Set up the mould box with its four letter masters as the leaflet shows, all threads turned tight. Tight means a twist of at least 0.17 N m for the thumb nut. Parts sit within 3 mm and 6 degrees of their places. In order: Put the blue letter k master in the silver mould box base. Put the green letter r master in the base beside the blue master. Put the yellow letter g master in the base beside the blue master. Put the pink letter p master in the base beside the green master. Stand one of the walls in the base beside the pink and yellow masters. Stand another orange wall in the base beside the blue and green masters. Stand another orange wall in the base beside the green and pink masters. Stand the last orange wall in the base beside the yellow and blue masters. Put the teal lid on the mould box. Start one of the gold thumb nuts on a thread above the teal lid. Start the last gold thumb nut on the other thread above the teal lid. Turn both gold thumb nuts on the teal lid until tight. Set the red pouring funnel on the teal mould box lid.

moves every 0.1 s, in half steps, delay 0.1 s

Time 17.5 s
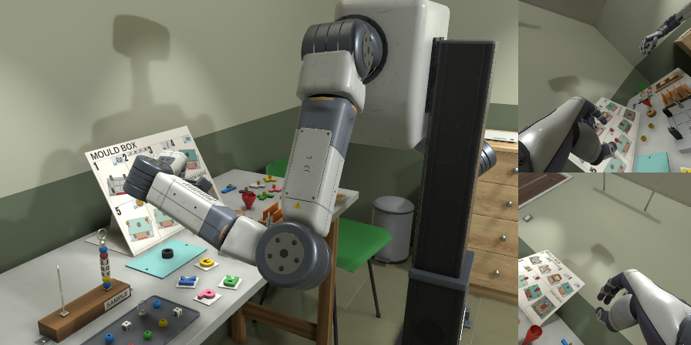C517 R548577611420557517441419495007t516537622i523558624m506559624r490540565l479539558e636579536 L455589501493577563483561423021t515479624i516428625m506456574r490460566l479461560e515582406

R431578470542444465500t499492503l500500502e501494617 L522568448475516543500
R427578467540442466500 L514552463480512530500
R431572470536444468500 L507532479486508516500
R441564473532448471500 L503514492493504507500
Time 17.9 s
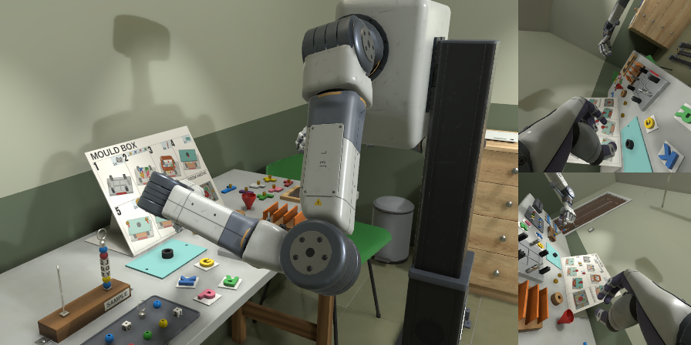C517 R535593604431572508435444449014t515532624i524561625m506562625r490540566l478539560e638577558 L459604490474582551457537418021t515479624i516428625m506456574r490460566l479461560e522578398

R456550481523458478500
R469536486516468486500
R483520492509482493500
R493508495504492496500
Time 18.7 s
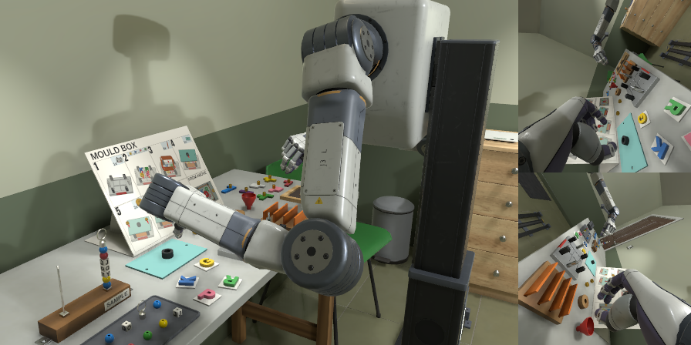C517 R524606599444583501449467420015t515532625i524561625m506562625r490540566l478539560e630576578 L459606489472583549454534418021t515479624i516428625m506456574r490460566l479461560e522577397

L501528506489460475500t500504500
L499524508483448470500e528516517
L501520508481440470500e537522528
L501518508479436471500e545532545
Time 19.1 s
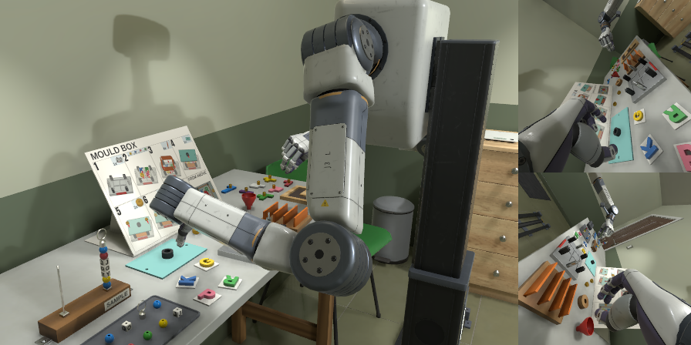C517 R524606599444583501449467421015t515532625i524561625m506562625r490540566l478539560e630576578 L459611489474590536480532407028t515483624i516423625m506456574r490460566l479461560e526579399

R500500500 L501516508478434477500e549538562
L499516508476432481500e553544585
L499516508476430485500e556544603
L499518508475430487500e545536602
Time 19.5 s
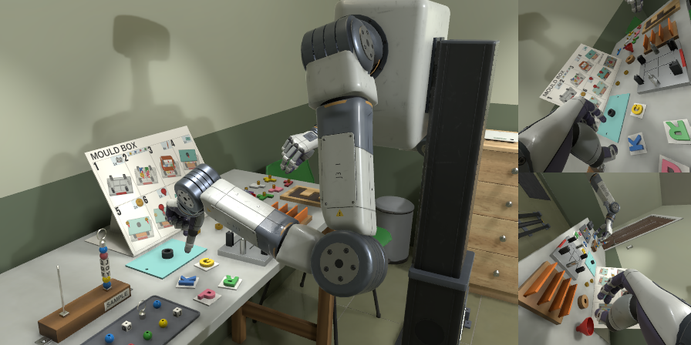C517 R524606599444583501449467421015t515532625i524561625m506562625r490540566l478539560e630576578 L460615490479597512527518405028t515483624i516423625m506456574r490460566l479461560e536586410

L499520508473430493500e523524577
L499522508470432497500e501516559
L499524508470430503500e488514551
L497528508469432506500e474514547
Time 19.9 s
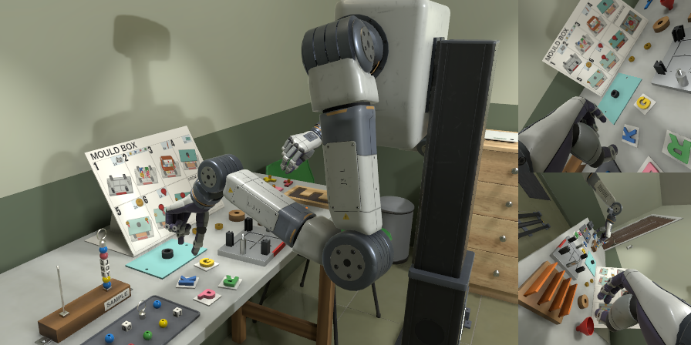C517 R524606599444583501449467421015t515532625i524561625m506562625r490540566l478539560e630576578 L460619490486598487568500427028t515483624i516423625m506456574r490460566l479461560e542591426

L499532508469434510500e463512544
L497536506468434514500e451510545
L497542506470442517500e447508540
L497546506474450517500e449504538
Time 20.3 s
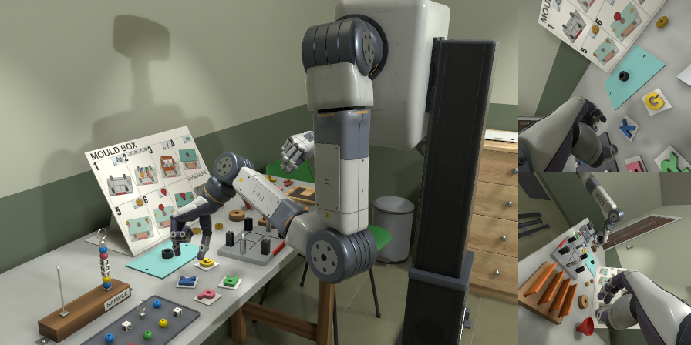C517 R524606599444583501449467421015t515532625i524561625m506562625r490540566l478539560e630576578 L460626491493591459595494471028t515483624i516423625m506456574r490460566l479461560e532594438

L500548504480466514500e468502531
L500544502489480509500
L502528500496492504500
hold
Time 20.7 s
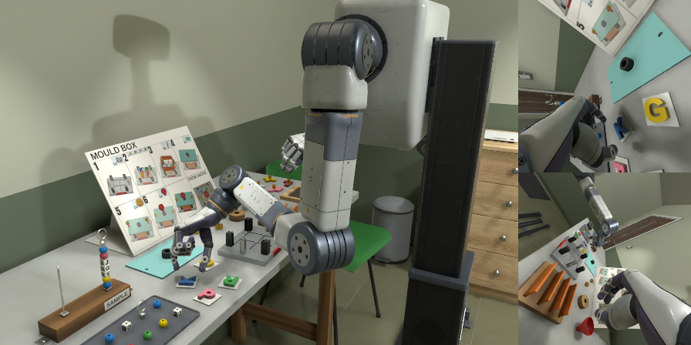C517 R524606599444583501449467421015t515532625i524561625m506562625r490540566l478539560e630576578 L460633491496585448600500491028t515483624i516423625m506456574r490460566l479461560e528594442

L500502500
hold
hold
hold
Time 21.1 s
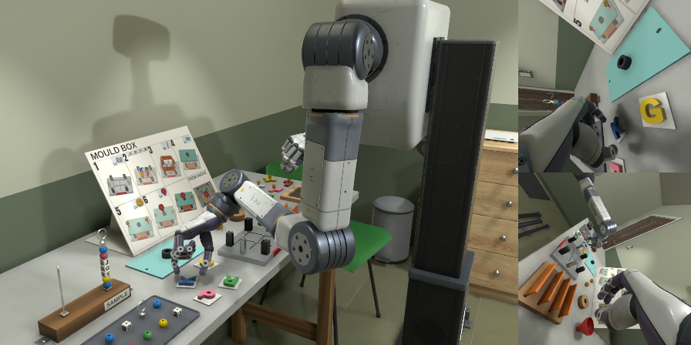C517 R524606599444583501449467421015t515532625i524561625m506562625r490540566l478539560e630576578 L460635491496585447600500492028t515483624i516423625m506456574r490460566l479461560e529595443

L494504497
L490512497500498500500
L492520497e488500499
L498524500e485500494
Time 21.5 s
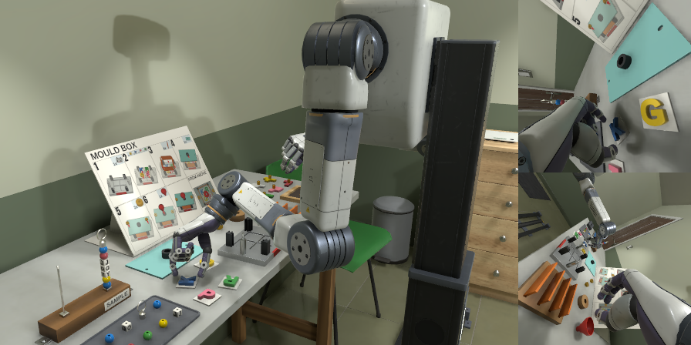C517 R524606599443582501449467421015t515532625i524561625m506562625r490540566l478539560e630576578 L459636491496585447600500493028t515483624i516423625m506456574r490460566l479461560e528595443

L500524500e483498490
L500522500e485498490
hold
hold
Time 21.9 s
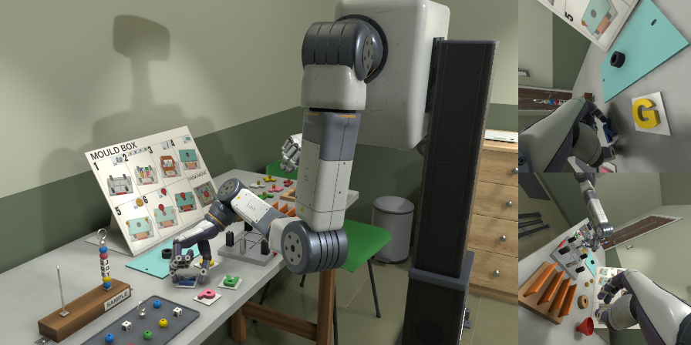C517 R524606599444583501449467421015t515532625i524561625m506562625r490540566l478539560e630576578 L459641491496585447600500493028t515483624i516423625m506456574r490460566l479461560e525594441

L500502498
Li499501501
hold
L500500500t501495500i500510500
L500498500i500506500
L500496500i500506500
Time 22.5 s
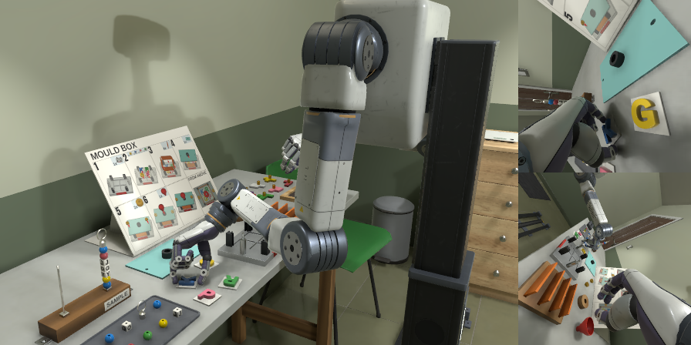C517 R524606599443582501449467421015t515532625i524561625m506562625r490540566l478539560e630576578 L459641491496585447600500493025t515482624i515427626m506456574r490460566l479461560e525594441

Lt500499500
Lt500494499i501508498m500500498r500500498l500500498
Li501507499m500500497r500500497
Lm500500497l501500497
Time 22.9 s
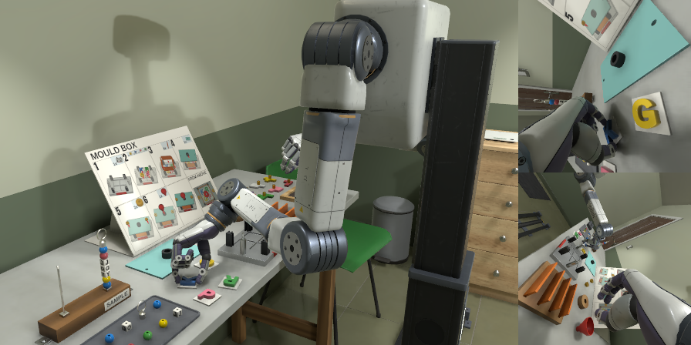C517 R524606599444583501449467421015t515532625i524561625m506562625r490540566l478539560e630576578 L459640491496585447600500493020t515479624i515431625m506456574r490460566l479461560e525594441

Lm500500497r500500497
L500488500m500500497r500500497l501500498
L500464500t500495500i500505499m500500497r500500497l500500498
L503436506500502500500m500500497r500499498
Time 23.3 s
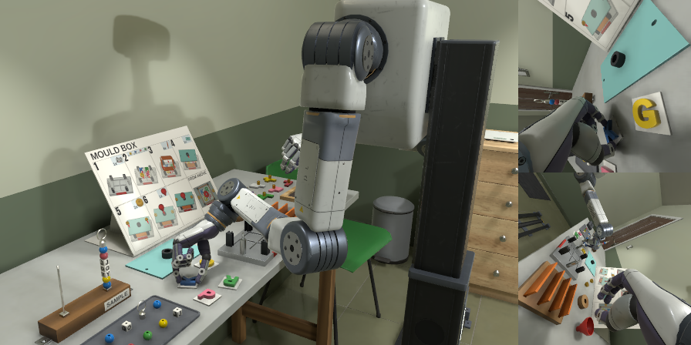C517 R524606599444583501449467421015t515532625i524561625m506562625r490540566l478539560e630576578 L459640491496585447600500493018t515478624i515432625m506456570r490460562l479461557e525594441

L514412520500506500500
L531406544500510500500t501494499i501506499r499499499l500499499
L546416568500516498500t501495499e497500540
L559438585500520498500t500500501i500496501m500500503r500500502l500500502e500500550
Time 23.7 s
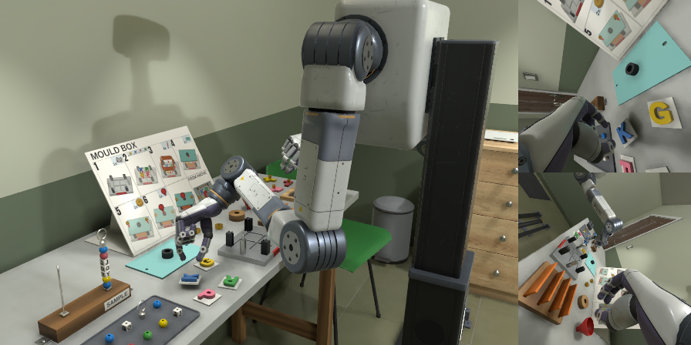C517 R524606599444583501449467421015t515532625i524561625m506562625r490540566l478539560e630576578 L462624495494585448599500489012t515473624i516436625m506456567r490459560l479460555e525594443

L564458592500522500500i499495501l500500502e506500553
L545480564500514500500m500500503
Lt500501500m500500502r500500502l500500502
Lm500500502
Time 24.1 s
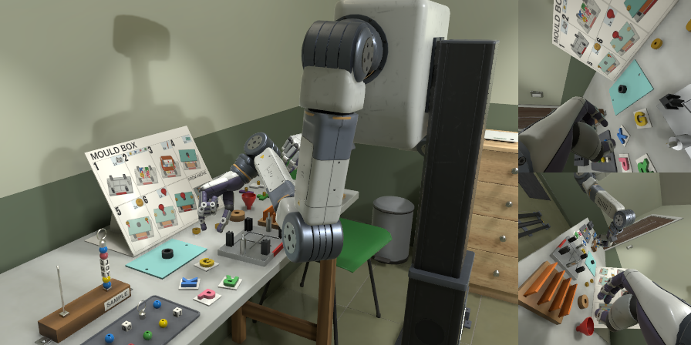C517 R524606599443582501449466421015t515532625i524561625m506562625r490540566l478539560e630576578 L473615511488585449597500476014t515473625i515433626m506457570r490459562l478460557e526594453

Lm500500502r500500502
L495502493500498500500t500507500i500493500m500500502r500500502l500500501
L485506472500492500500t500509500i500491500m500500502
L470516446500482500500t500508500m500500502r500501501
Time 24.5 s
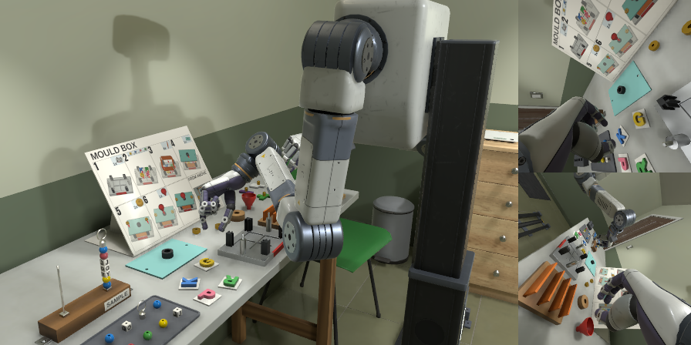C517 R524606599444583501449467421015t515532625i524561625m506562625r490540566l478539560e630576578 L473615510488585449597500477016t515475625i515431626m506457572r490459564l478460558e526594453

L452534414500474500500m500500502r500501501
L443552403500470500500l501501501
L448570411498472500500
L465576436498480500500e497498470
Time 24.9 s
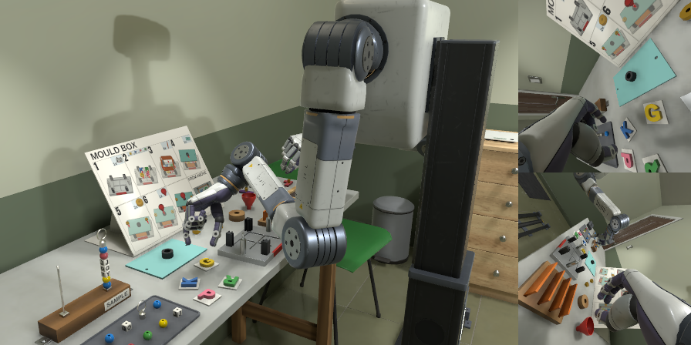C517 R524606599443582501449467421015t515532625i524561625m506562625r490540566l478539560e630576578 L465621496496585448600500492028t515483625i515423626m506457574r490460566l478460559e525595445

L482568466498488502500
L492548485
L498526498
hold
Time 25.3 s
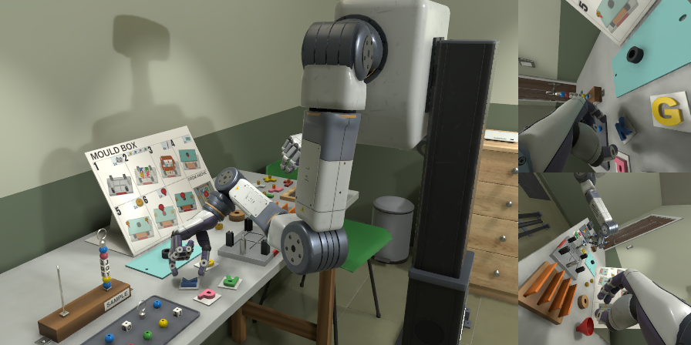C517 R524606599444583501449467421015t515532625i524561625m506562625r490540566l478539560e630576578 L460635487501585447600500502028t515483625i515423626m506457574r490460566l479461560e525594441

hold
hold
L500514500
L500528500
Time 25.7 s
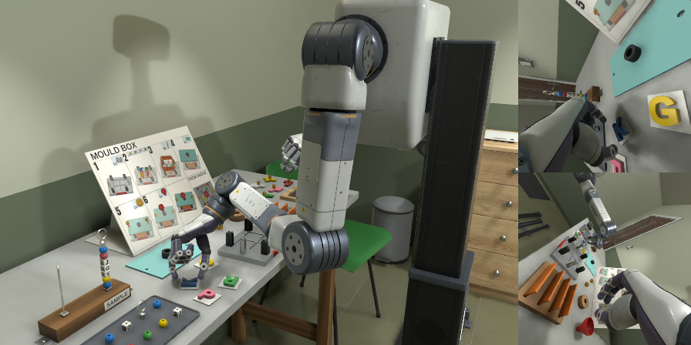C517 R524606599444583501449467421015t515532625i524561625m506562625r490540566l478539560e630576578 L460635487501585447600500502028t515483625i515423626m506457574r490460566l479461560e526594441

L500534500
L500528500
L500518500
hold
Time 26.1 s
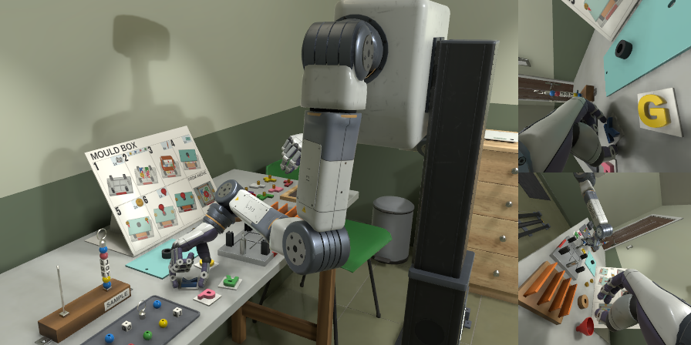C517 R524606599443582501449467421015t515532625i524561625m506562625r490540566l478539560e630576578 L460641487501585447600500502028t514483624i515424625m506457574r490460566l479461560e526594442

hold
Lt502500500
Lt503500500
L502504498t502495500i501505500
L502498498
L500496500i501506500
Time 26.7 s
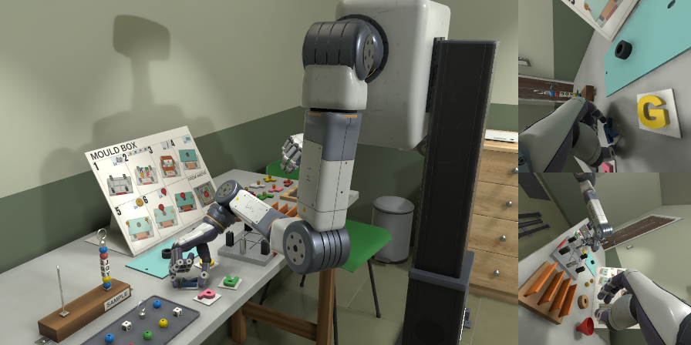C517 R525606599443582501449467421015t515532625i524561625m506562625r490540566l478539560e630576578 L460641488501585447600501502028t513483624i514423625m506457574r490460566l479461560e526594442

Lt501495500i500503500
Lt500497499i500503499
Lt501493499i501507499m500500497r500500498l500500498
Lt501495499i501506499r500500497
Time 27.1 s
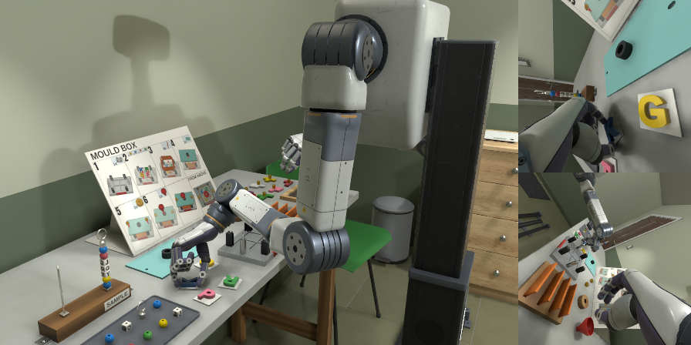C517 R524606599444583501449467421015t515532625i524561625m506562625r490540566l478539560e630576578 L460640487501585447600500502021t514478624i515428625m506457574r490460566l479461560e526594442

Lm500500497l501500497
L500488500m500500497r500500497
L500464498m500500497r500500497l500499498
L505434507500502500500i500505499m500500497l500499498
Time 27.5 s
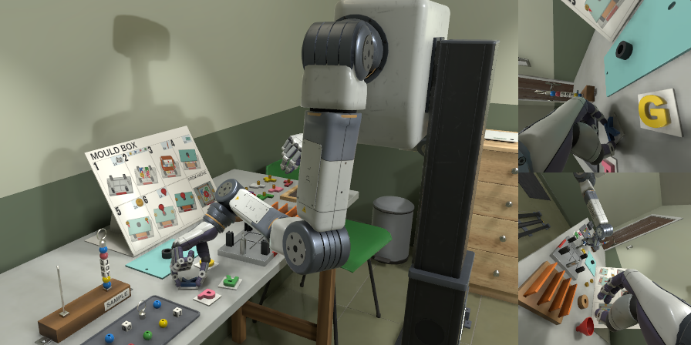C517 R524606599444583501449467421015t515532625i524561625m506562625r490540566l478539560e630576578 L460639488501585447600500502018t515477624i515430625m507457570r490460562l479461556e526594442

L516410522502506498500e491500505
L529406546502514498500t500496499m500499498r500499498l500499498
L544418570502520500500t500494499i501506499
L556440589500524500500t500493499i501507499m500499498l500499498
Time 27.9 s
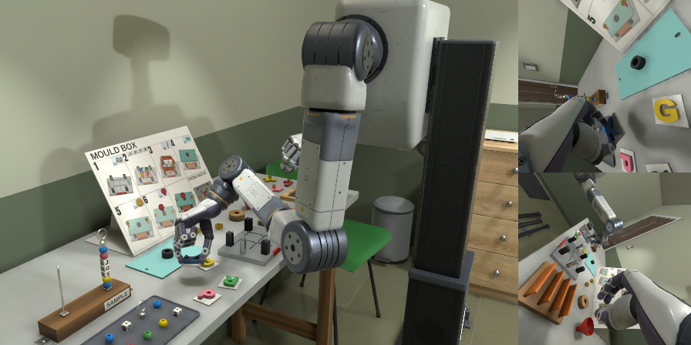C517 R524606599444583501449467421015t515532625i524561625m506562625r490540566l478539560e630576578 L462624491499585448600500498019t515477624i515430625m507456567r490460560l479460554e525594443

L565458600500528500500t500492499i501508499m500499498r499499498l500499498
L566476604500530500500t500491499m500500497
L568492605500530500500t500495499i500505499m500500498e506496551
L566508604500530500500t500496499i500504499m500501500r500499500e481494546
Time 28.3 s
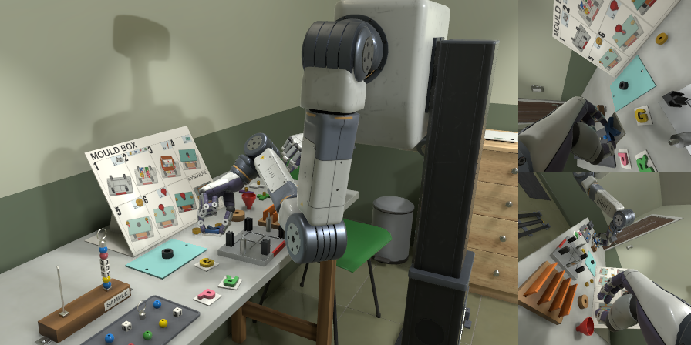C517 R524606599444583501449467421015t515532625i524561625m506562625r490540566l478539560e630576578 L474615510489586449598500479018t515476624i515430625m507455565r490459558l478459552e527595453

L565524602500530500500i501504499m500500502l501501501e457492541
L556546589498526500500t500495499i501505499r500500501e445490538
L544568570498520500500t501494499i501507499e448488530
L527576541500512500500t501492499i501508499m500500499r500500499l500499500e470492519
